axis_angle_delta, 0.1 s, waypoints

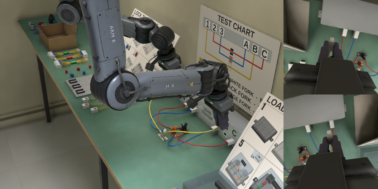R 451 -190 113, 27 3 -96, 10 -100 0, 14. L 421 125 113, 26 3 -96, 9 -100 0, 14. Base. Camera -166 -1064 829, 31 81 -50, 93 -36 0

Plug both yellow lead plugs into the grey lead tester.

right position: -0.2 2.2 -4.0; rotation: -0.54 0.84 -0.08 0.6; gripper: 0.0
left position: 0.0 0.0 -4.0; rotation: -0.11 0.99 0.03 0.6; gripper: 0.0
base: 0.0 0.0 0.0
